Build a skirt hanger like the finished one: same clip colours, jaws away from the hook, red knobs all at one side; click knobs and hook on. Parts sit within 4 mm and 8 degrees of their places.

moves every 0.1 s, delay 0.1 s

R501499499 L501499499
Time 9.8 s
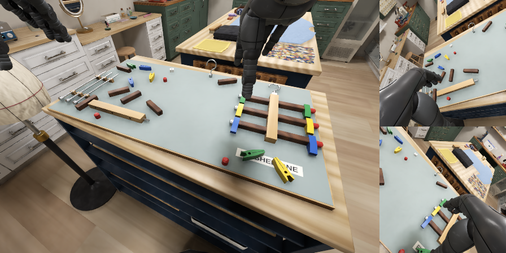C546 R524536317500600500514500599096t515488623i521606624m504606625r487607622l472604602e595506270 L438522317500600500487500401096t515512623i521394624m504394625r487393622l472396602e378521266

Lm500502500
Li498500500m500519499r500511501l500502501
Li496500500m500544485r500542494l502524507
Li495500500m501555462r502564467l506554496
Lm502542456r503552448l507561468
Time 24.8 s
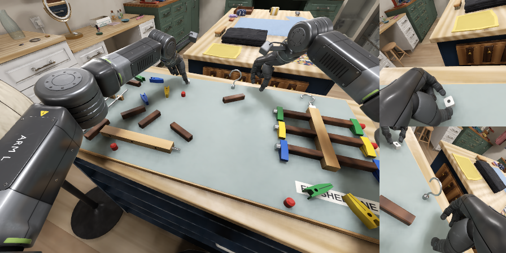C546 R563582384500600500473500596024t515519625i515574626m506544574r490540566l479539560e595550288 L494589410534594504513500401012t515472625i515433626m506457574r490460566l479461560e442546313

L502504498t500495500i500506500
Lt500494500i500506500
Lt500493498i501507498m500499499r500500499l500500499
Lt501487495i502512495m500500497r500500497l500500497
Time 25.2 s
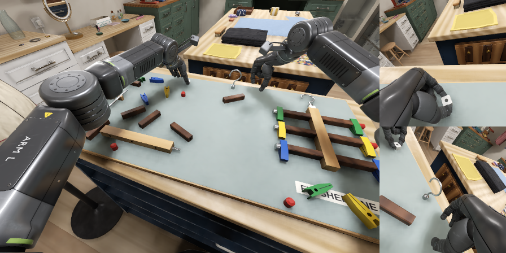C546 R563582384500600500473500596024t515519625i515574626m506544574r490540566l479539560e595550288 L495591410534594505513500401006t515469626i515437626m506457574r490460566l479461560e443548313

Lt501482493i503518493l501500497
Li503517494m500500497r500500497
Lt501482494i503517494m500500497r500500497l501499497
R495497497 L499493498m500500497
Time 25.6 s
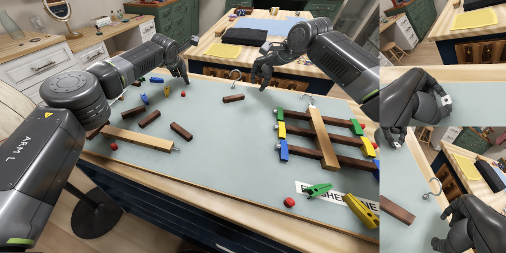C546 R563582384500600500473500596024t515519625i515574626m506544574r490540566l479539560e594550288 L495591410534594504513500401005t515467624i516438625m506456571r490460563l479461557e443548313

R487496494 L499484498m500500497r500500497
R475494490 L500476490501502500500m500500497r500500497l500500498e491485498
R464491486500499500500 L502475475501505499500e471480496
R459490485 L503479457501507499500t502482494m500500497r500499497l500499498e454480493
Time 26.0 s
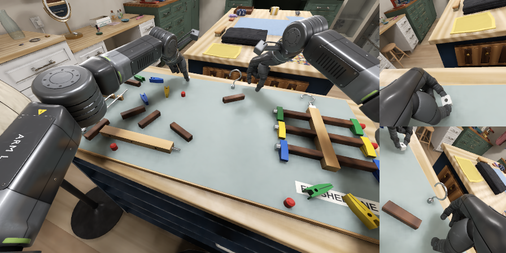C546 R557581381500600500473500596024t515519625i515574626m506544574r490540566l479539560e594550288 L495586408534594504512500401005t515467624i516438625m506456567r490460560l479460554e442545313

R460493485 L503486444500508498500e449482489
R467499488 L505491437500509498500m500500497l500499498
R477507491 L506495432499509498500
R487510495 L508496430499509499500m500499498r500499499l500499499
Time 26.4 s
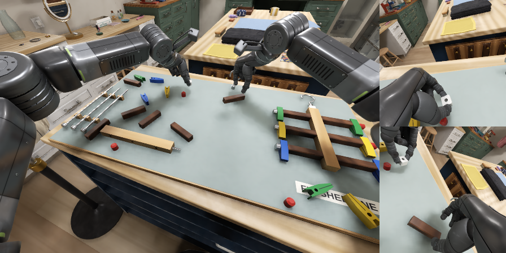C546 R543579377500600500472500596024t515519625i515574626m506544574r490540566l479539560e593549289 L497581387536593502501501400005t515467624i516438625m507456564r490459557l478459552e423537309

R496507497 L508496429499509499500e468492485
L508497430499509499500e472492485
R501499499 L507499429499509499500r499499499e476494486
L508500429499509499500e479498488
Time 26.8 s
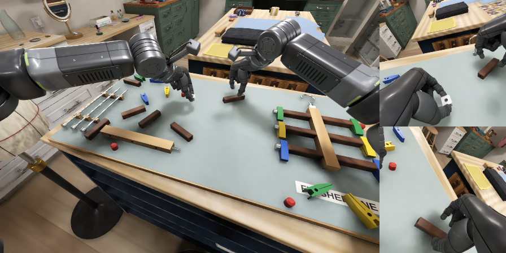C546 R541582376500600500472500596024t515519625i515574626m506544574r490540566l479539560e592550289 L500580360538593497490501400006t515467624i516438625m507455563r490458556l478458551e409533302

L508501430500509498500e482498489
L508503432499509498500e486499491
L507505434499509499500e489500493
L507508442499509499500e492501496
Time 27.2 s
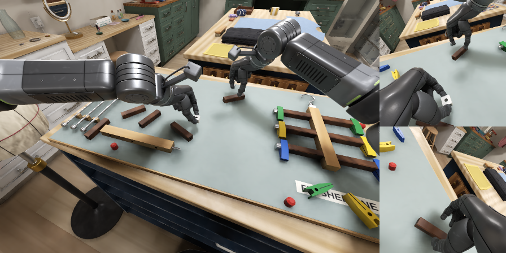C546 R541582376500600500472500596024t515519625i515574626m506544574r490540566l479539560e592550290 L503581334539592493479501402006t515467624i516438625m507455563r490458556l478458551e401532298

L505516456499508499500
L503522472499506499500
L502523487
L501518495
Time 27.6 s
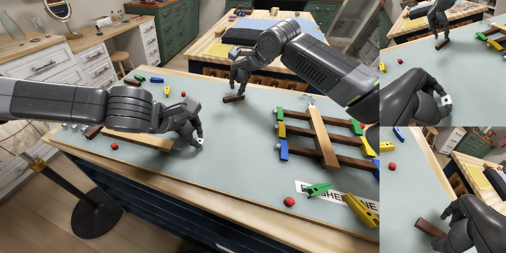C546 R541582376500600500472500596024t515519625i515574626m506544574r490540566l479539560e592550290 L504587318539591488470501405006t515467624i516438625m507455563r490458556l478458551e399535297

L501509499
hold
hold
Lt503482494r500499500
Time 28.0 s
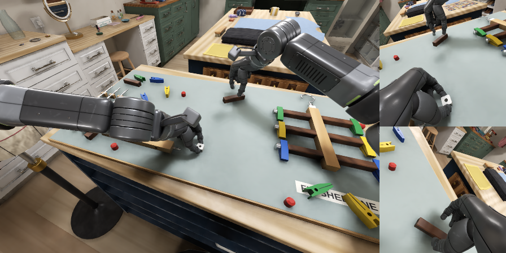C546 R541582376500600500472500596024t515519625i515574626m506544574r490540566l479539560e592550290 L505591318539591488470501405006t515467624i516438625m507455563r490458556l478458551e399538298

L500500499
hold
hold
R501499499 L500499499
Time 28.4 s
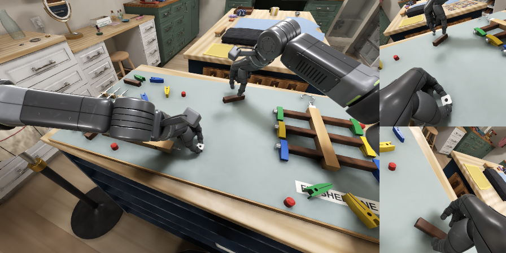C546 R541582376500600500472500596024t515519625i515574626m506544574r490540566l479539560e592550290 L504591318539591488470501405006t516467624i516438625m507455563r490457556l478458551e399538298

hold
hold
hold
L500499499500500501500t501489497i501511497
L500499499501500502500t500498500i500502500
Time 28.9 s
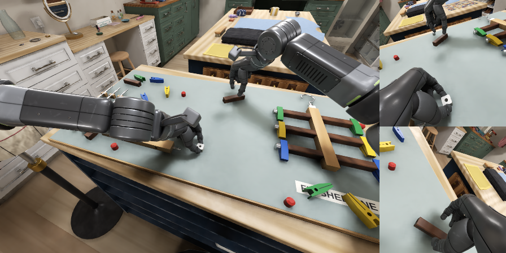C546 R541582376500600500472500596024t515519625i515574626m506544574r490540566l479539560e592550290 L504591318539591488470500405006t516467624i516438625m507455563r490457556l478458551e399538298

Lt500501500i500499500
L501499499501500502500t500501500i500499500
Lt500502500i500498500
L501498499t500502500i500498500
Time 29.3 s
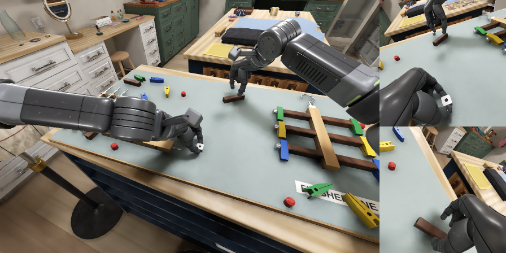C546 R541582376500600500472500596024t515519625i515574626m506544574r490540566l479539560e592550290 L504591318537592489470501405009t515469625i515436626m507455563r490457556l478458551e400537298

L500491499500500501500t500508500i500493500m500501503r500501502l500501502
L499482499t500513500i500488500m500500504r500503504
L491474500501500503500t500514500i500487500m500500506r501503505l501502506
L481472502502500506500m500500506r500501506l500501503e487480485
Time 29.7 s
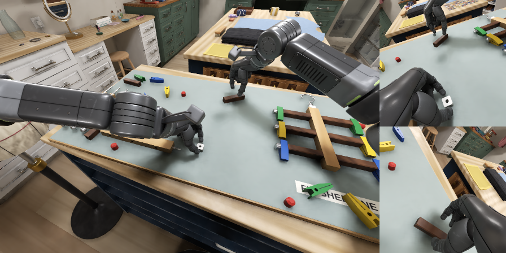C546 R541582376500600500472500596024t515519625i515574626m506544574r490540566l479539560e592550290 L504588318536593489470500405019t515476625i515429626m507456565r490458558l478459552e400535298

L464476506503500509500m500500506r500500504l501502504
L450483509504500511500m500501505r500499503l501501503
L441489510504500513500r500500502
L440492510504500513500r500500502l500500502
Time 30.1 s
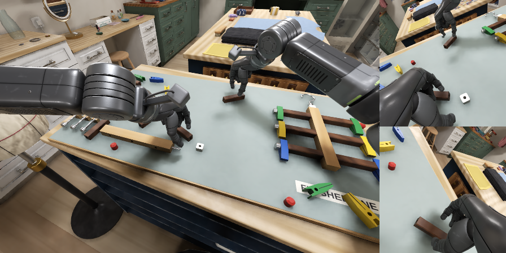C546 R541582376500600500472500596024t515519625i515574626m506544574r490540566l479539560e592550290 L491579320526596492470501405032t515486625i515421626m507456573r490460564l479461557e392530290

L444496509504500512500e471508470
L449499509503500511500e475507472
L457503507503501510500
L465506506502501509500
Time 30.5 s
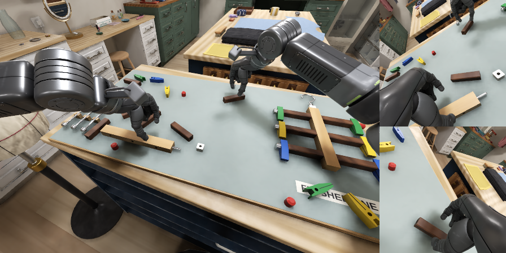C546 R542582376500600500472500596024t515519625i515574626m506544574r490540566l479539560e592550290 L469578325511599497470501405032t515486625i515420626m507457574r490460566l478461559e380533278

L476509504502500507500
L486509502502500505500
L494506500
L498502499501500502500
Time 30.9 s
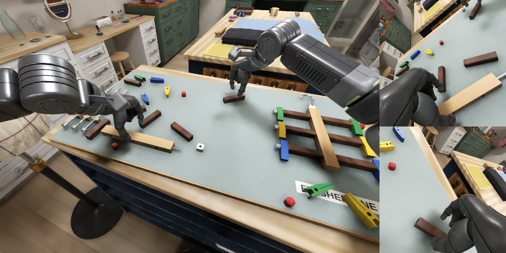C546 R542582377500600500472500596024t515519625i515574626m506544574r490540566l479539560e592550290 L458582327501600500469500405032t515486625i515420626m507457574r490460566l478461559e376537273

hold
hold
hold
hold
hold
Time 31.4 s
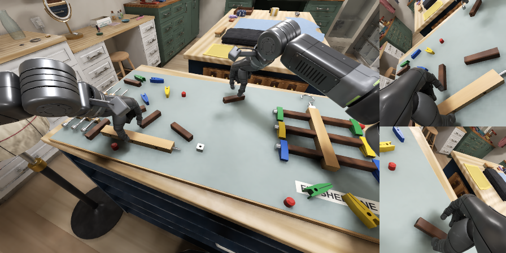C546 R542582377500600500472500596024t515519625i515574626m506544574r490540566l479539560e592550290 L457583327500600501469500405032t515486625i515420626m507457574r490460566l478461559e376537273

L503499499
hold
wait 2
L500505499t500497500i500503500
L500511499499500500500t500495500i500505500
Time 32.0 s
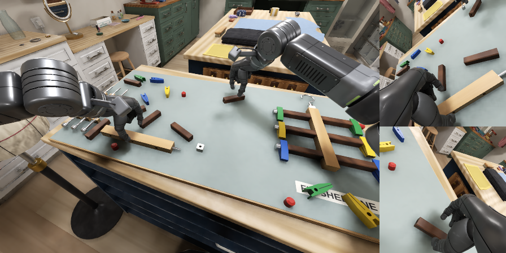C546 R542582377500600500472500596024t515519625i515574626m506544574r490540566l479539560e592550290 L458583327500600501469500405032t515486625i515420626m507457574r490460566l478461559e376537274

L500517499t500495500i500505500
L500516499t500495500i500506500
L501513498t500495500i500506500
L501508498t500496500i500506500
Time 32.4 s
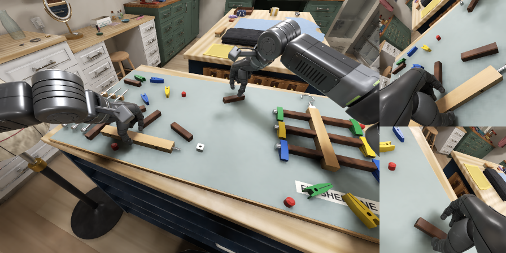C546 R542582377500600500472500596024t515519625i515574626m506544574r490540566l479539560e592550290 L457588327500600499469499405024t515481625i515426626m507457574r490460566l478461559e376539274

L501504499t500495500i500506500
Lt500495500i500506500
Lt500495500i500502500
Lt500498499i500503499
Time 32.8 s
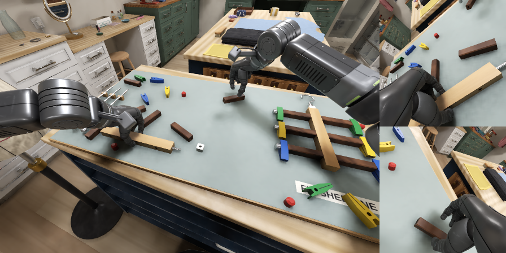C546 R542582377500600500472500596024t515519625i515574626m506544574r490540566l479539560e592550290 L458591327500600500469500405016t515476625i515433626m507457574r490460566l478461559e376540274

Lt500492498i501509497m500500499r500500499l500500499
L500499499t501486496i502516495m500500497r500500497l501500497
Lt501482495i502518494
L500494499m500500497r500500497
L501485499m500500497r500500497l501499498
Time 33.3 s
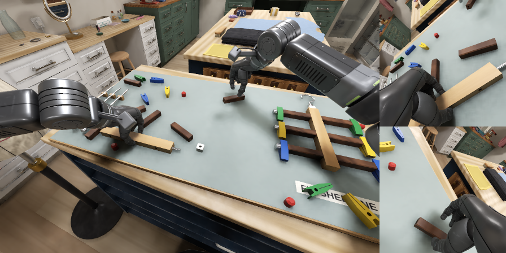C546 R542582377500600500472500596024t515519625i515574626m506544574r490540566l479539560e592550290 L457591327500600500469500405014t515474624i515435625m507457572r490460563l479461557e376540274

L504479501501503500500i503517495m500500497l501499498
L509478503501509500500m500500497r500500497l500500498
L520482509500518500500m500500497r500500497l500500498e509489510
L534485517500527500500e519487522
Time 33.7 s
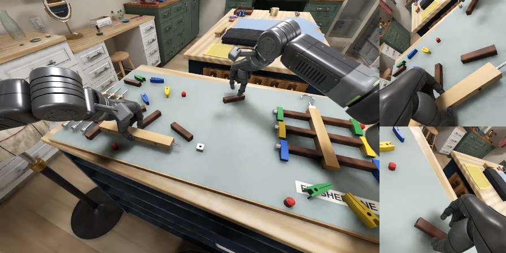C546 R542582377500600500472500596024t515519625i515574626m506544574r490540566l479539560e592550290 L459585328500600500465500406013t515474624i515434625m507457568r490460560l479460555e376538274

L547488524500533500500m500500497r500499497l500499498e528487533
L553491527500536500500e535491539
L556493528500537500500
L557495529501537499500m500499498r499499499l500499499
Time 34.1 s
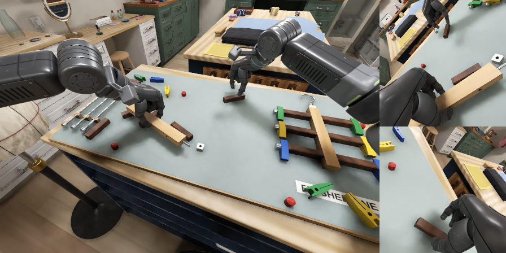C546 R542582376500600500472500596024t515519625i515574626m506544574r490540566l479539560e592550290 L474580336499600499431499427013t515474624i515434625m507457565r490459557l479460552e386533285

L558497530501536499500
L558499530501536499500
L556501529501535500500m500499500r500498499
L553502527501535499500e572517532
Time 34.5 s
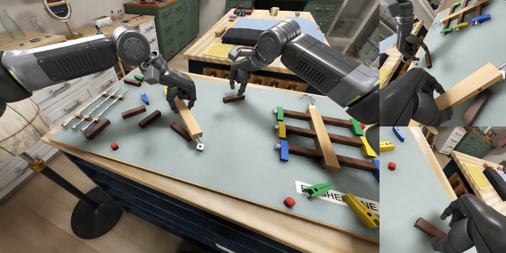C546 R541582376500600500472500596024t515519625i515574626m506544574r490540566l479539560e592550290 L496580348500600500405499468014t515474624i515434625m507456563r490458556l478459551e406536302

L547503524501532499500
L540505521501529499500
L530507516501524500500
L520509511501519500500
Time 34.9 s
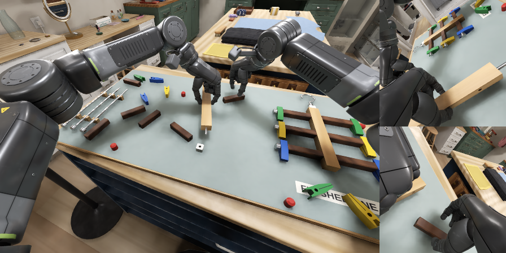C546 R541582376500600500472500596024t515519625i515574626m506544574r490540566l479539560e592550289 L514581357500600500401500511014t515474624i515434625m507455563r490457556l478459551e434542312

L511507506501513500500
L504504502
hold
hold
